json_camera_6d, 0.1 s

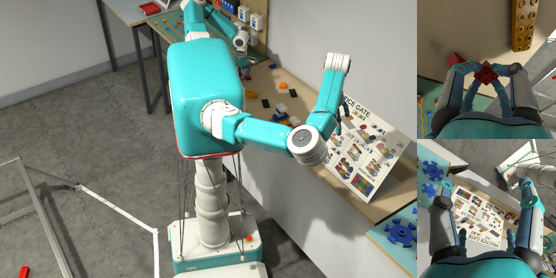R 400 -67 1485, 5 74 67, -29 -63 72, 126, tips 0 -73 123, 72 0 123, 0 72 123, -72 0 123. L 171 -330 2312, 6 75 66, 20 64 -74, 25, tips 0 18 122, 19 0 122, 0 -20 122, -20 0 122. Base. Camera 1375, -5 -74 -67
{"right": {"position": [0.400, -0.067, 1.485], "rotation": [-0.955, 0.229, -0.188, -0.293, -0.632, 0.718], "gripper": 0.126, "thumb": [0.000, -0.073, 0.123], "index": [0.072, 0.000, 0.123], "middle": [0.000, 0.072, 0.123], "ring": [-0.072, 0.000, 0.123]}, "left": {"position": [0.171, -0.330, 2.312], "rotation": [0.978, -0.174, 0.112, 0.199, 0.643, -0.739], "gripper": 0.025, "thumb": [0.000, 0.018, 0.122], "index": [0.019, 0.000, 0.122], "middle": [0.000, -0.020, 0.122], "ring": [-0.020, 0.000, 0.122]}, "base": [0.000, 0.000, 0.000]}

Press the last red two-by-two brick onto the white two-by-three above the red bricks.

{"right": {"position": [0.400, -0.067, 1.485], "rotation": [-0.955, 0.228, -0.189, -0.293, -0.632, 0.718], "gripper": 0.126, "thumb": [0.000, -0.073, 0.123], "index": [0.072, 0.000, 0.123], "middle": [0.000, 0.072, 0.123], "ring": [-0.072, 0.000, 0.123]}, "left": {"position": [0.175, -0.331, 2.294], "rotation": [0.962, -0.219, 0.163, 0.267, 0.630, -0.729], "gripper": 0.010, "thumb": [0.000, -0.004, 0.108], "index": [-0.013, 0.000, 0.100], "middle": [0.000, 0.012, 0.101], "ring": [0.012, 0.000, 0.101]}, "base": [0.000, 0.000, 0.000]}
